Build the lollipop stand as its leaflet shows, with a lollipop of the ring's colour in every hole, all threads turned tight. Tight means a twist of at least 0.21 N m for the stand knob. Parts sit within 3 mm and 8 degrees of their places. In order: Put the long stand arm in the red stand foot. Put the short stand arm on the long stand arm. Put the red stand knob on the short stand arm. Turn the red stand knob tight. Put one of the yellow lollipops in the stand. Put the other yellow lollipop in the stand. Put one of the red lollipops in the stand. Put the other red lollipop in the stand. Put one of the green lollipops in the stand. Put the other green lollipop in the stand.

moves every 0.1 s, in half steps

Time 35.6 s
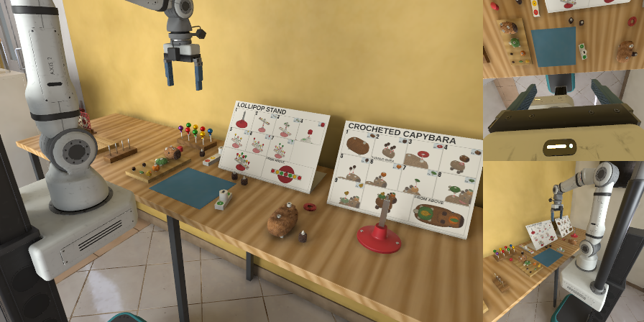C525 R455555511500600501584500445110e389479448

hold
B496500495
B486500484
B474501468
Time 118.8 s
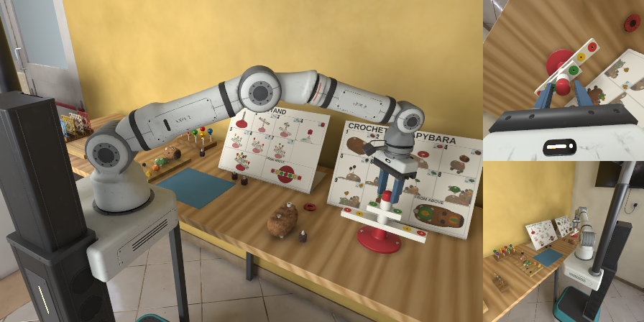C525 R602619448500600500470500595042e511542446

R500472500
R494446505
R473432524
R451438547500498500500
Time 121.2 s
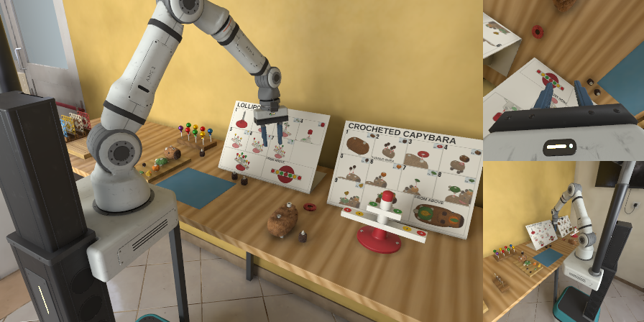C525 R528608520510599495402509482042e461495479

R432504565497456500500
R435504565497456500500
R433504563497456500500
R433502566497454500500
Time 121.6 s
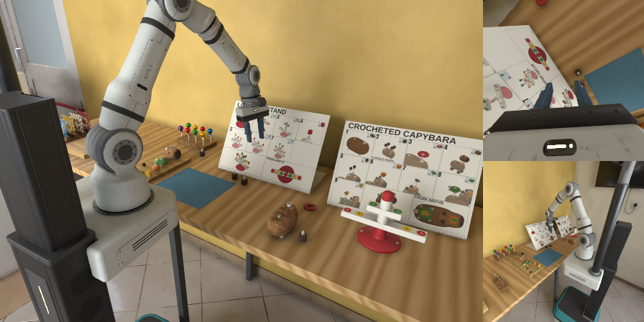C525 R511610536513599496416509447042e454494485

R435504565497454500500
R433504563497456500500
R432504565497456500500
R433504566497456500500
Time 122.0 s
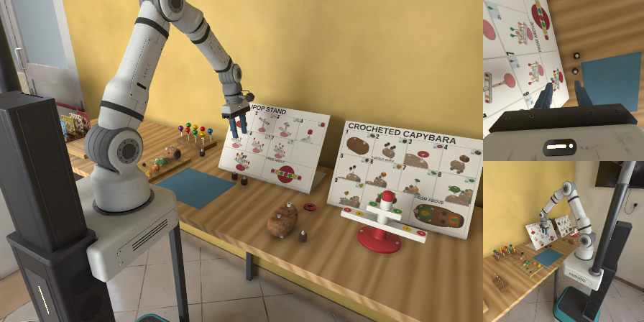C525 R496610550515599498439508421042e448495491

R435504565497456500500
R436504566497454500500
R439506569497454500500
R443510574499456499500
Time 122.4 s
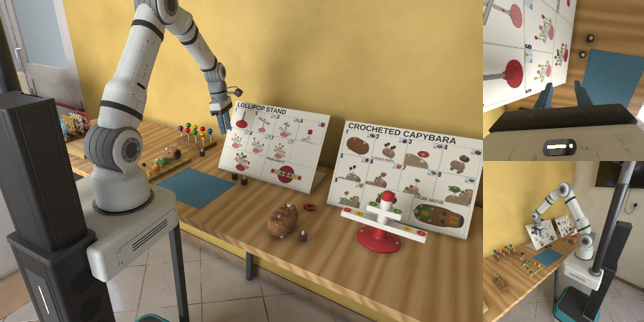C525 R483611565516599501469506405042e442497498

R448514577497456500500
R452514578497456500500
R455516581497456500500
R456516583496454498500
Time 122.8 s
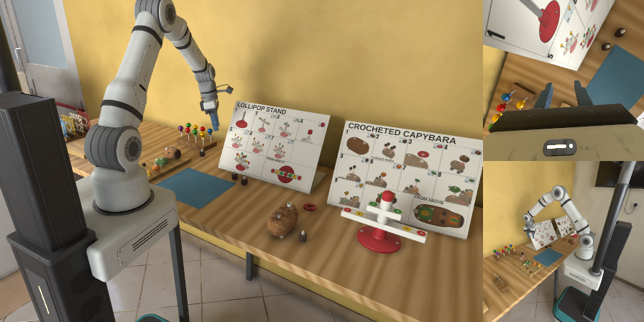C525 R472615583516599503502503400042e439503508

R459516583497454497500
R459518583499456499500
R458518584497460500500
R456518588497466500500
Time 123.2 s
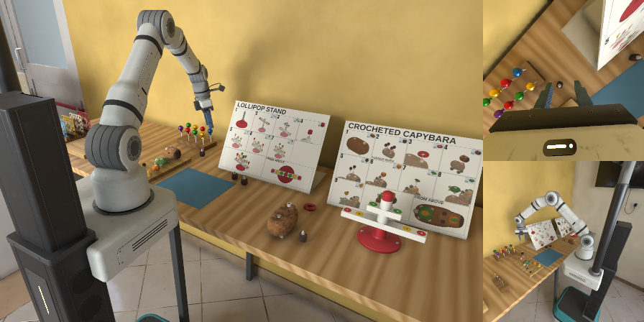C525 R464618599516598506532500405042e435513520

R455522590500480500500
R458524584
R469528561
R483530537
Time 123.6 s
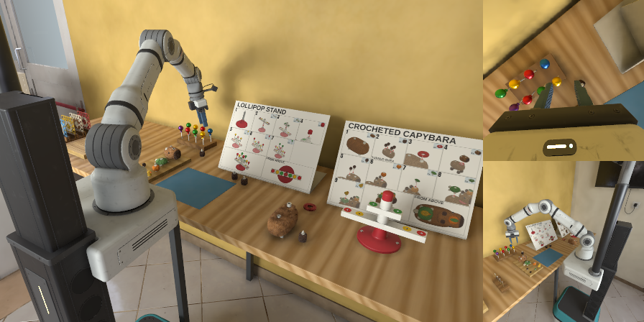C525 R454624618516599507543499410042e432527531

R492518518
hold
hold
hold
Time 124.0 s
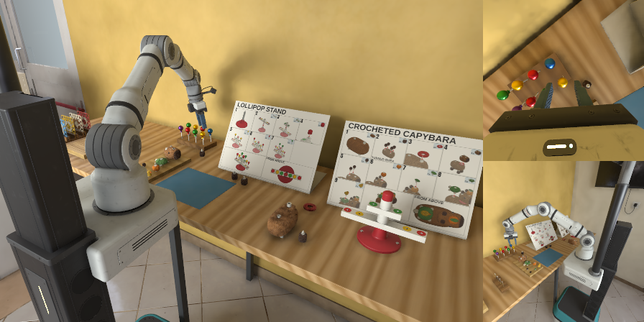C525 R453626621516599507543500410042e431530533

hold
hold
R499524501500506500500
R496550504500512500500
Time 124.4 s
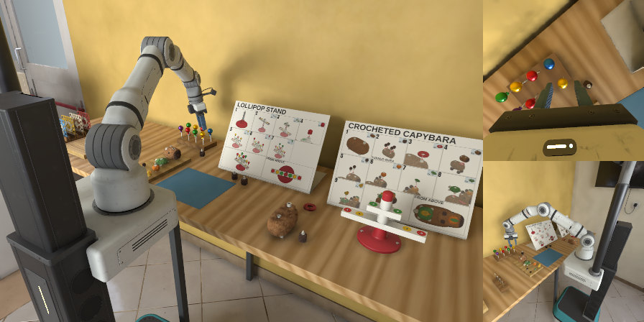C525 R453630621516599507540500408042e431531533

R496558504500510500500
R499548501
R500526497
hold
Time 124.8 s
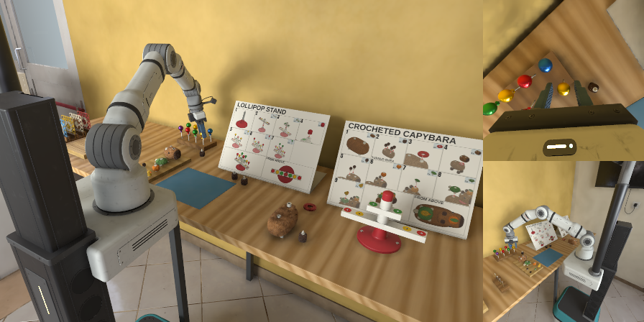C525 R453638621516599506537500407042e431537536

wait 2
R500500500
R500500500500500500460
R500500500500500500460
R500500500500500500460
R499500499500500500461
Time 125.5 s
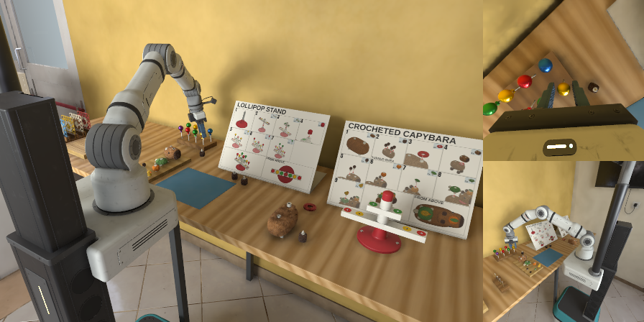C525 R453638621516599506537500407030e431537536

hold
hold
R500498500
hold
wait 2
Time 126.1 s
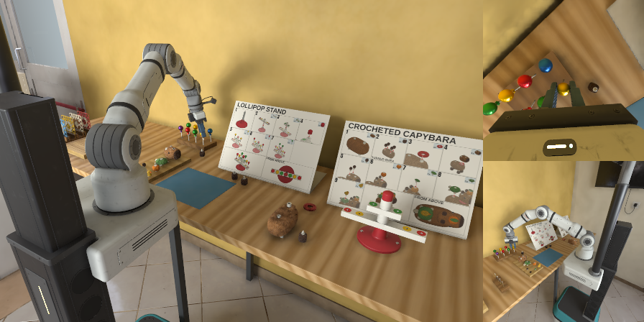C525 R453638621516599506537500407024e431537536

R500474500
R500444500
R500412500
R502396496
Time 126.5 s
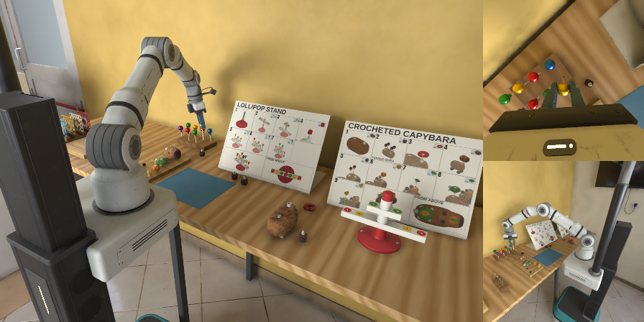C525 R453624621516598507537500407024e431532533

R511388485
R521394467
R540418440
R555448415
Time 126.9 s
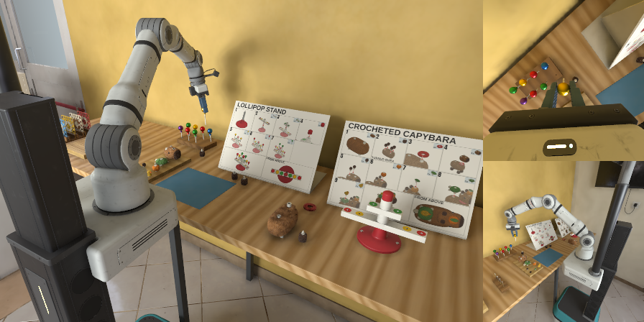C525 R459604612516598507538500407024e432517524

R566468403
R567476398
R567478398
R567478398
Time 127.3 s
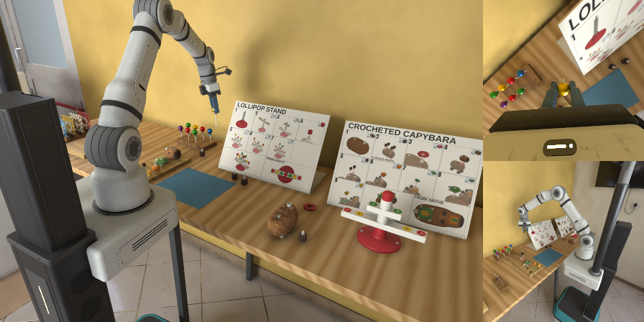C525 R474599590516598507538500407024e437503508

R567478398
R566480397
R567480398
R567478398
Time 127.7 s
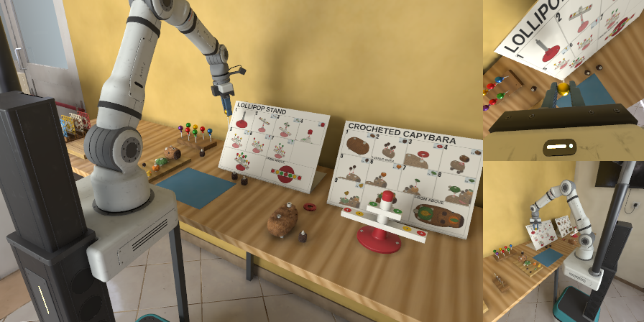C525 R488595567516598507538501407024e441493493

R567478398497498500500
R567478398
R567480398
R567480398
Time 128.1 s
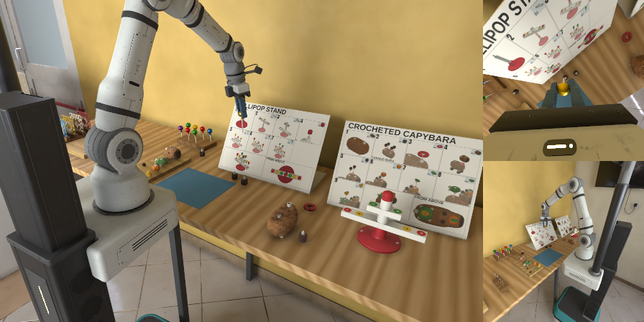C525 R503590545516599507539500408024e443488479

R569478400
R569478400499498499500
R567480398
R567478398499498501500
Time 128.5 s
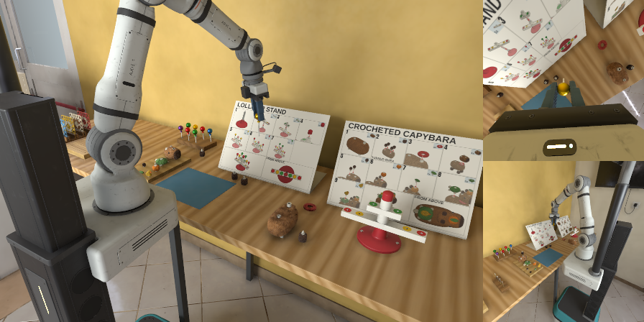C525 R516586525516598507539500408024e444485468

R567478398
R569478400
R569478400
R569480400499500499500
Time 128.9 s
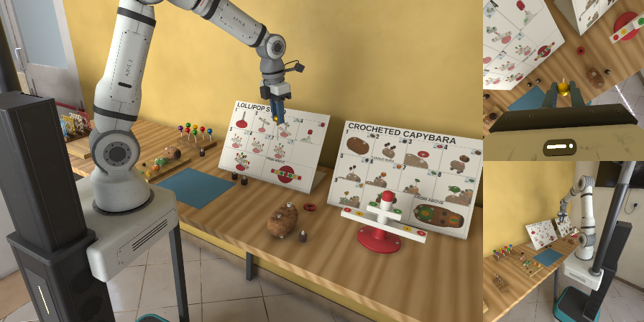C525 R532581500515599507540500408024e447484461

R569480400
R569480400497498500500
R569480400
R571482400
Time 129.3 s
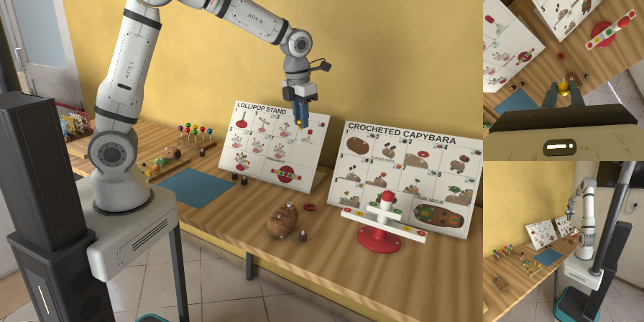C525 R547577478515599506541499409024e452485455

R577490406
R588502415499498499500
R597520431
R605532443
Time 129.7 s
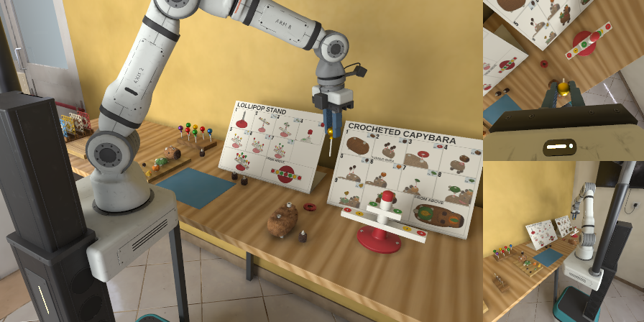C525 R566578461515599506542499409024e466491450

R607538451
R608540453
R607540454499498499500
R608540456
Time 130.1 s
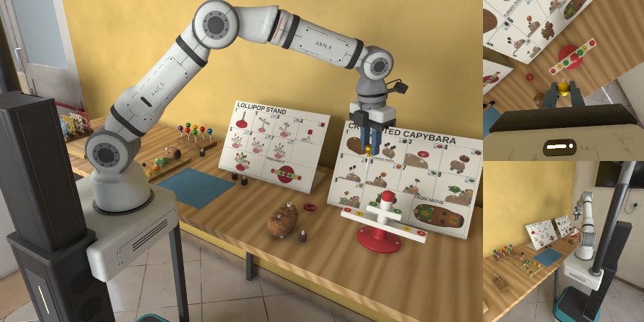C525 R589587450515599505543498410024e487507447

R607540457
R604542457
R587548465
R569554472
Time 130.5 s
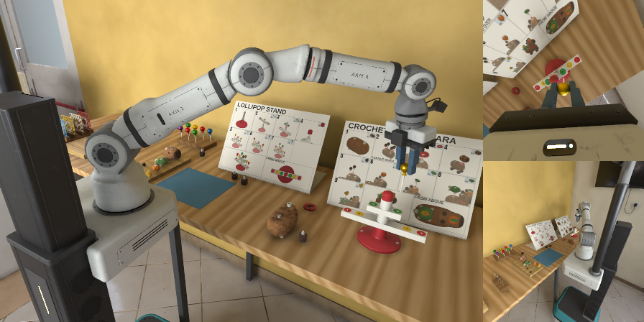C525 R609596441515599505543498410024e506531442

R558560480
R539578486
R520592492
R504574499
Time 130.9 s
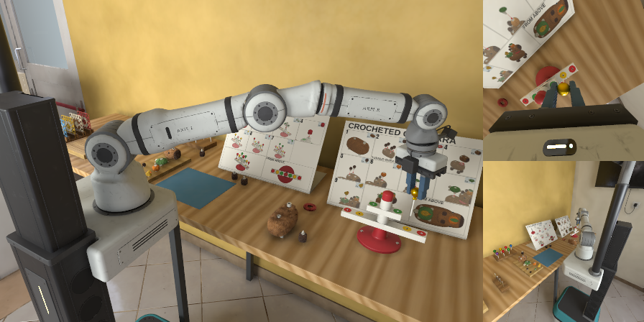C525 R616613438515599505543498410024e514552440

R500552500
R500526500
hold
hold
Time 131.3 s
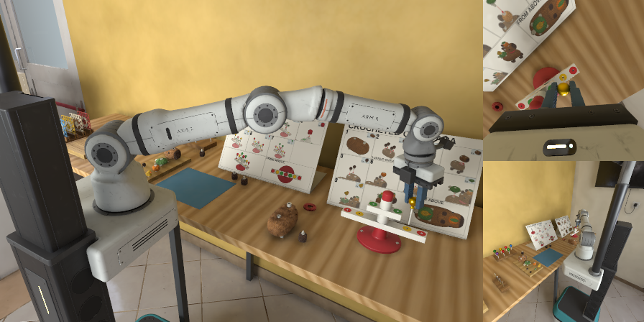C525 R616618438516599505543498410024e515553440

hold
hold
R499504501
R499508501501500499500
R499510501
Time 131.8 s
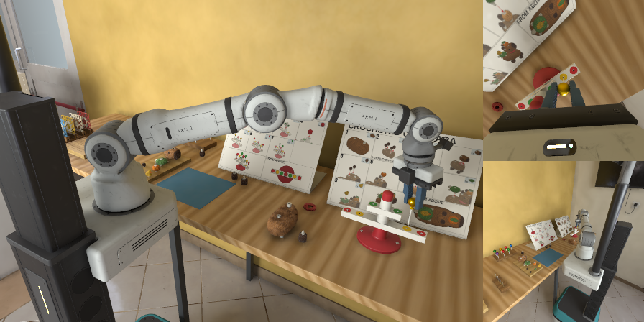C525 R616619438516599505543498410024e514553440

R500510500
R500510500
R500510500
R499510499
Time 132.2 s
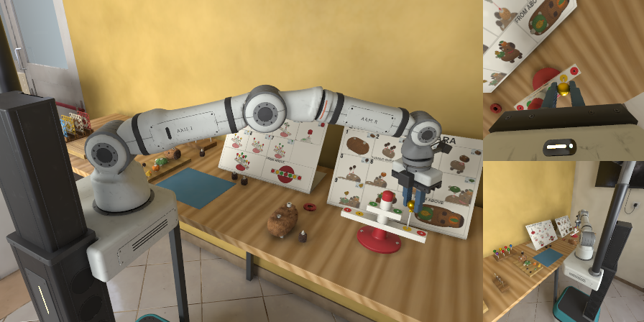C525 R616621438516599506543498410024e514553440

R499510499
R500510500
R499510501
R497510500
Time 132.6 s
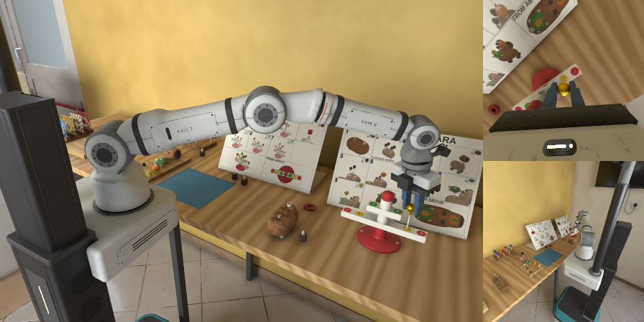C525 R616624438516599506543498410024e515553440

R497508500
R497510500501500501500
R497510500
hold
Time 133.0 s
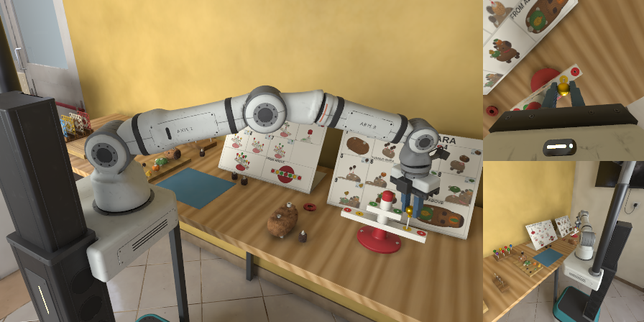C525 R616626438517598506543498410024e515553440

R497502500
hold
hold
R497502500500500503518
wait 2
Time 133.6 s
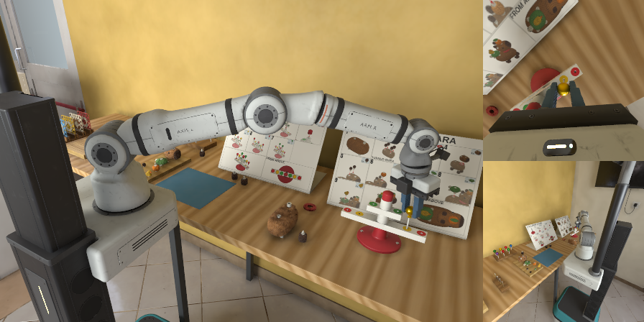C525 R616626438516598506543499410024e515554440

R497502500500500500500
hold
hold
hold
hold
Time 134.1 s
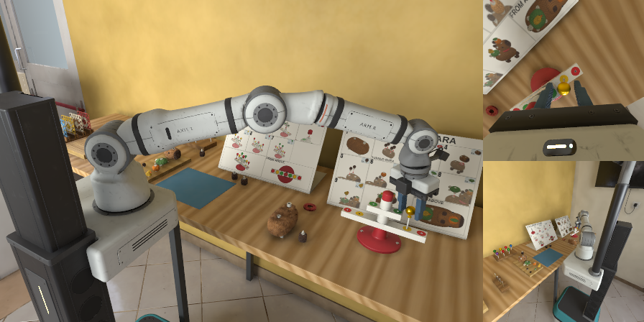C525 R616626438516598506543499410042e515553440

hold
R500474500
R499444501
R488418511
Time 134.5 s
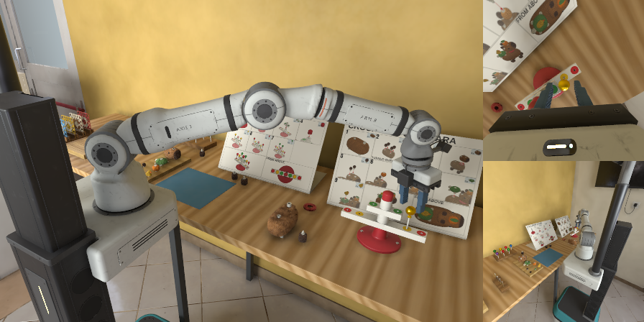C525 R615618438516598506543499410042e514551440

R476412524
R452436549
R430468572
R418488582500498500500
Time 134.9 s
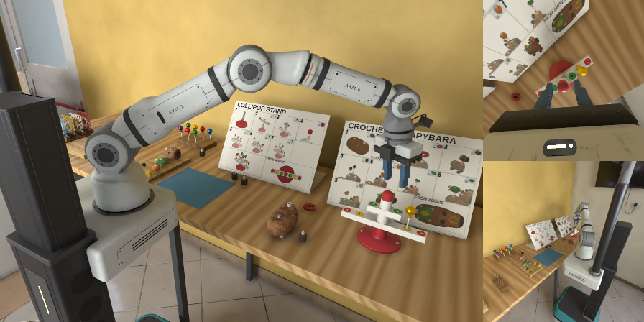C525 R604607451517598506543498410042e505530445

R417496584500494500500
R417502584501492501500
R418504585501492501500
R417504584503494500500
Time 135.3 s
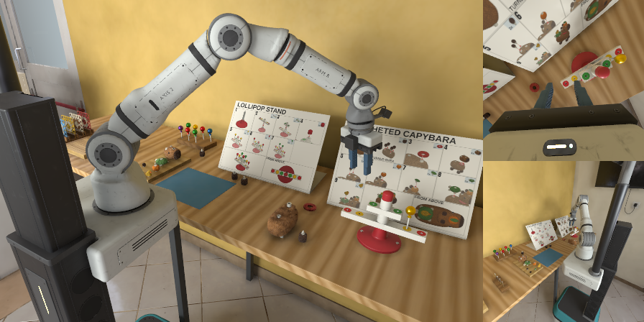C525 R586607469517598508548499412042e493514453

R417502584503492500500
R418502582501492499500
R419502584500492500500
R418502582501492501500
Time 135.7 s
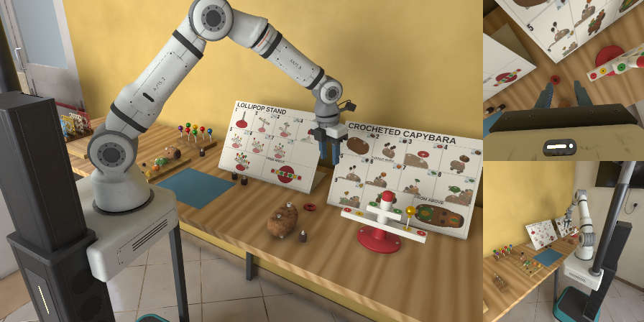C525 R568608488517598509553499415042e482504461

R418502582503492500500
R418504582501492499500
R418502585501492499500
R418502585501492501500
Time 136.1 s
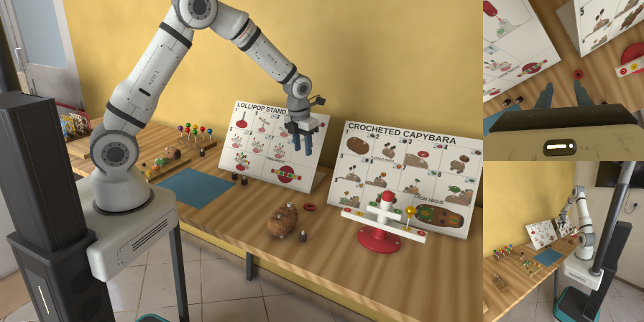C525 R550609506517598511558499418042e472498468

R418502582501492501500
R418504582501492499500
R418502582501492499500
R418502585503494500500
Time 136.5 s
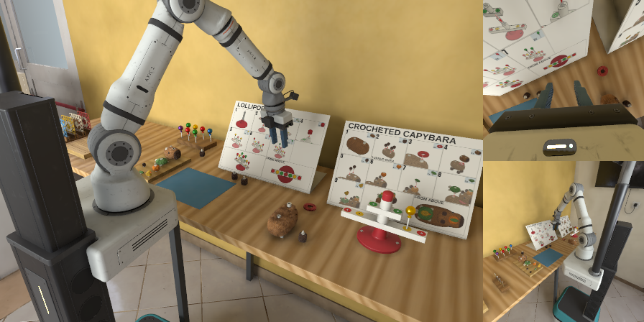C525 R532609525517598513562499422042e463495475

R419504584503492500500
R419504584503492500500
R418502582503492500500
R418502582501492499500
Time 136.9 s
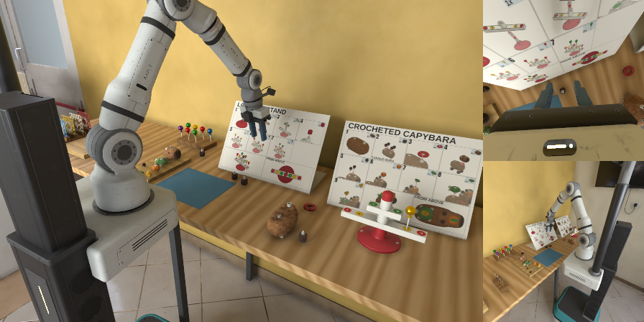C525 R515610543517597515567500426042e455494482

R418504582500492500500
R418504585501492501500
R418502585503492500500
R419502584501492499500
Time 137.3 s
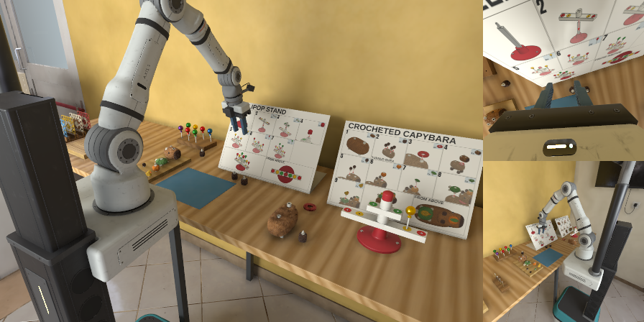C525 R497611562517597517571500430042e449495491

R418502582501492499500
R419504584503492500500
R419504584503492500500
R424506588503492500500
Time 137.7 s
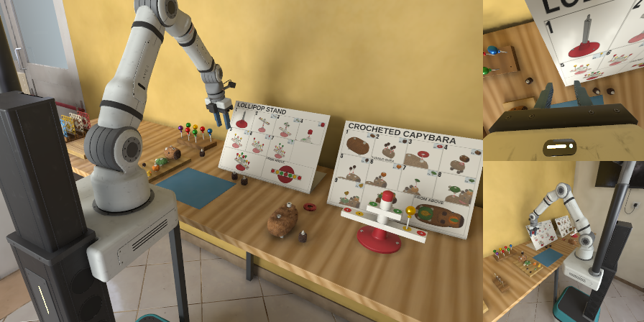C525 R479612580517597519575500434042e442498500

R428508593501492499500
R434512597501492499500
R440514600503492500500
R446516601503492500500
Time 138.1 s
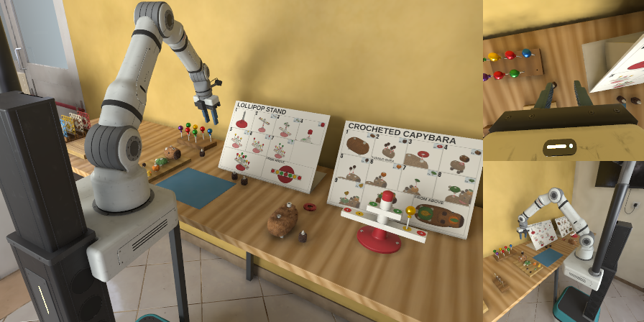C525 R466614599516597520578500438042e436506512

R447518602501492499500
R447518602501492499500
R445518604503492500500
R447516602503494500500
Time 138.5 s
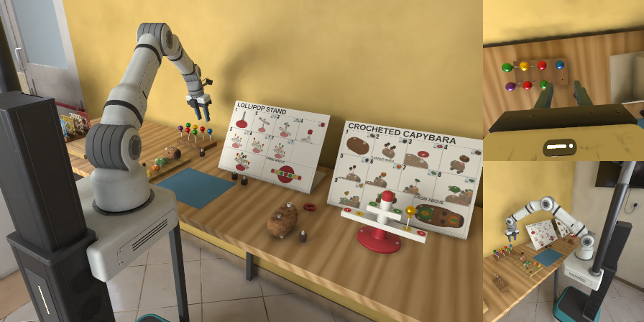C525 R453618624515596522582500443042e432521527

R448516601
R450518597
R455522587503498500500
R469526561
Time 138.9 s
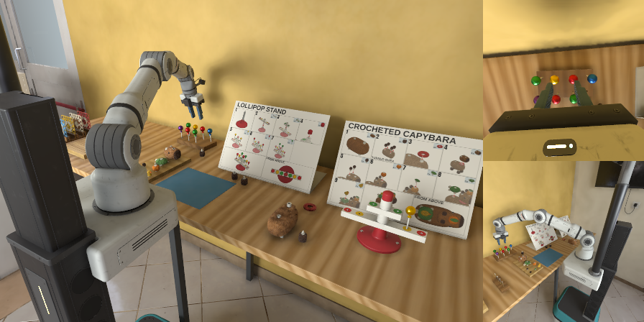C525 R444622642515596522583500444042e427544539

R481528536
R491516517
hold
hold
